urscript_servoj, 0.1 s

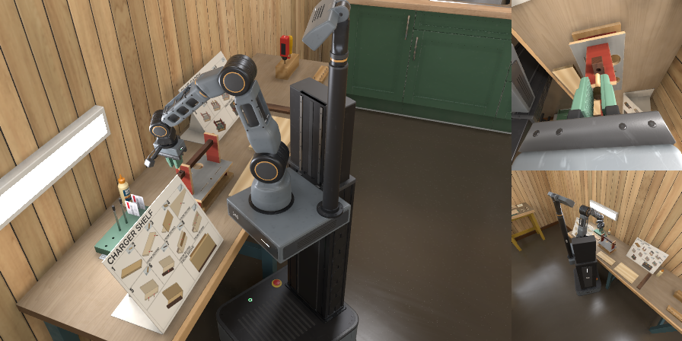R joints 50 9 122 -15 52 111, 259 -296 247, -18 -10 -98, 47 -88 0, 15. Torso joints 561. Base. Camera 844 1057 1305, -45 -65 -61, -80 59 -5
servoj([0.8727, 0.1636, 2.1355, -0.2608, 0.9004, 1.9449])
rq_move(216)
set_torso([0.561])
set_base([0.000, 0.000, 0.0000])

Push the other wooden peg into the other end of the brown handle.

servoj([0.8814, 0.1710, 2.1402, -0.2640, 0.8868, 1.9397])
rq_move(254)
set_base([0.000, 0.000, 0.0003])
